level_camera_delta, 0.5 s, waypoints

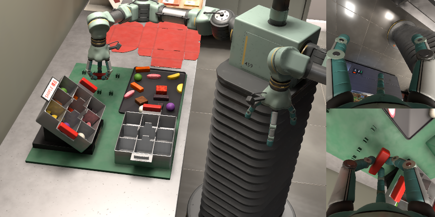R -213 1113 1729, -1 100 0, 6 0 -100, 24, tips 0 -22 146, 16 11 145, -16 11 145. L 378 948 1220, 0 100 0, -76 0 65, 142, tips 0 82 147, 71 -41 147, -71 -41 147. Base. Camera 1259, 3 59 81, 100 -4 0

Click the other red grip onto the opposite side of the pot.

R618476328500509500485t500508497i495495497m506495497 L500500500500500500500 B500500500
